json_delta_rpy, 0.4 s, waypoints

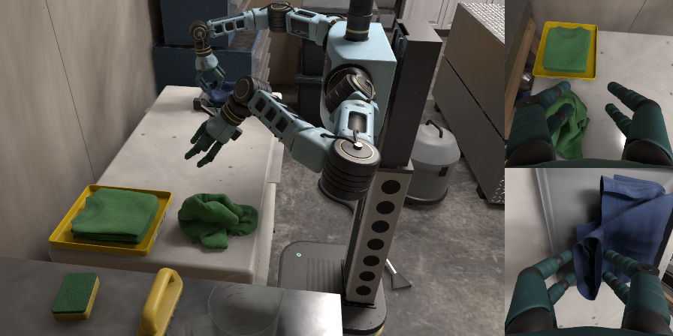R 539 -337 76, -18 0 -98, -98 0 18, 41, tips 19 -30 130, 19 27 130, -19 28 130, -19 -27 130. L 438 292 190, 63 1 -78, 5 -100 3, 50, tips 18 33 131, 19 -33 131, -19 -33 131, -19 33 131. Base. Camera 193 1132 764, 10 -80 -59, -99 -13 1

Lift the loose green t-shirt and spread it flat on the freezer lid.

{"right": {"position": {"x": 16.8, "y": 0.9, "z": 41.1}, "rotation": {"roll": -0.3, "pitch": -8.7, "yaw": 0.1}, "grip": 0.37, "thumb": {"thumb_x": 0.0, "thumb_y": -5.5, "thumb_z": 0.9}, "index": {"index_x": 0.0, "index_y": 9.3, "index_z": 1.3}, "middle": {"middle_x": 0.0, "middle_y": 7.1, "middle_z": 1.4}, "ring": {"ring_x": 0.0, "ring_y": -9.1, "ring_z": 1.4}}, "left": {"position": {"x": -0.3, "y": -0.3, "z": 0.2}, "rotation": {"roll": -0.1, "pitch": 0.0, "yaw": 0.0}, "thumb": {"thumb_x": 0.0, "thumb_y": -0.1, "thumb_z": 0.0}, "index": {"index_x": 0.0, "index_y": -0.6, "index_z": -0.1}, "middle": {"middle_x": 0.0, "middle_y": -0.4, "middle_z": 0.1}, "ring": {"ring_x": 0.0, "ring_y": 0.1, "ring_z": -0.1}}}
